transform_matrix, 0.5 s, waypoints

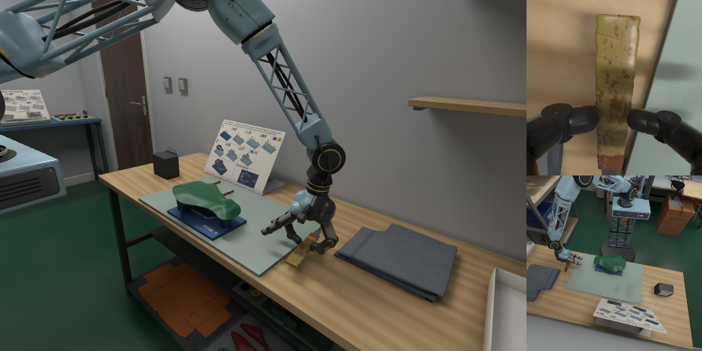R 587 -487 55, 0 9 -100, -1 100 9, 25, tips 0 -26 159, 30 119 162, 0 22 161, -30 121 160. Base. Camera -36 -726 514, 79 50 -36, 55 -84 4
matrix: -1.000 -0.009 -0.004 0.587 -0.009 0.996 0.087 -0.487 0.003 0.087 -0.996 0.055; gripper: 0.025; thumb: 0.000 -0.026 0.159; index: 0.030 0.119 0.162; middle: 0.000 0.022 0.161; ring: -0.030 0.121 0.160
base: 0.000 0.000 0.000

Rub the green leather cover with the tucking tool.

matrix: -1.000 0.005 -0.007 0.587 0.004 0.997 0.080 -0.464 0.007 0.080 -0.997 0.089; gripper: 0.010; thumb: 0.000 -0.018 0.155; index: 0.030 0.122 0.159; middle: 0.000 0.010 0.155; ring: -0.030 0.124 0.157
base: 0.000 0.000 0.001
